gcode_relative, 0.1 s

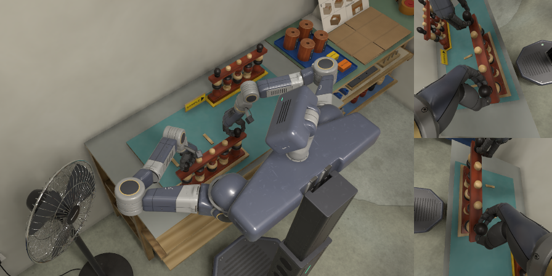R 414 -141 222, -19 -29 -94, 51 79 -34, 28, tips 14 24 124, 24 67 125, 6 67 125, -10 42 56, -22 42 51. L 416 135 224, -10 33 -94, -25 90 34, 28, tips 15 -24 125, 24 -67 125, 6 -67 125, -10 -43 56, -22 -42 51. Base. Camera -302 617 1650, 44 -36 -82, -63 -78 1

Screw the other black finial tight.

T1 G91 G1 X0.2 Y-0.4 Z-0.2 A0.1 B0.2 C-12.3 S12.9
T2 G91 G1 X-1.1 Y0.2 Z0.2 A0.0 B-0.1 C-12.2 S13.2
